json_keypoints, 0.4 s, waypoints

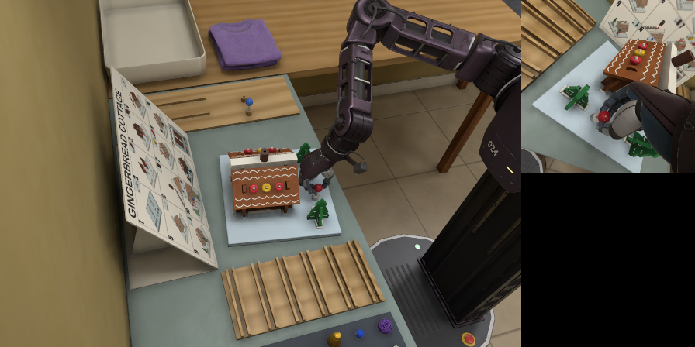R 480 -116 914, -26 2 -97, 96 -14 -26, 14, tips 12 25 104, 20 52 105, 5 52 105, -8 36 47, -18 35 43. Base. Camera 818 435 1750, -20 -58 -79, -96 26 5
{"arm": {"points": [510.9, -118.9, 1030.0, 463.3, -113.9, 918.6, 496.0, -118.6, 909.7], "thumb": [12.4, 25.0, 103.8], "index": [20.1, 52.0, 105.2], "middle": [5.2, 51.6, 104.9], "ring": [-8.3, 36.0, 47.0], "little": [-18.4, 34.8, 42.8]}, "base": [0.0, 0.0, 0.000]}

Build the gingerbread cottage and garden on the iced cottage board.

{"arm": {"points": [510.8, -118.9, 1030.0, 459.4, -113.3, 919.7, 499.7, -119.1, 908.7], "thumb": [12.4, 20.0, 104.0], "index": [20.0, 56.4, 105.4], "middle": [5.2, 56.5, 105.1], "ring": [-8.6, 36.3, 47.5], "little": [-18.2, 34.9, 42.8]}, "base": [0.1, -0.1, 0.000]}
